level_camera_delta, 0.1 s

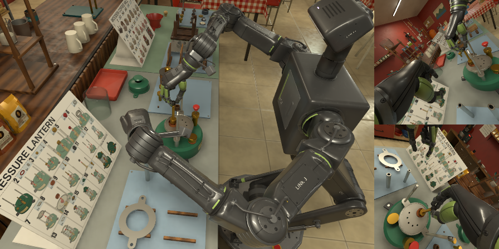R -19 590 708, -1 100 0, -94 -1 -35, 8, tips 15 33 124, 24 57 125, 7 57 125, -10 42 57, -21 41 52. L -107 564 526, -11 92 37, 28 39 -88, 24, tips 15 -20 124, 15 -74 125, 7 -44 74, -10 -40 66, -21 -39 60. Base. Camera 808, 4 71 71, 100 -5 0

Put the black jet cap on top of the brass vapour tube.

R500501500501500500492t501507498i499497499m500496499r500500501l500500500 L500500500500500500499t500500500i500499500m500500500r500500500l501500500 B500500500
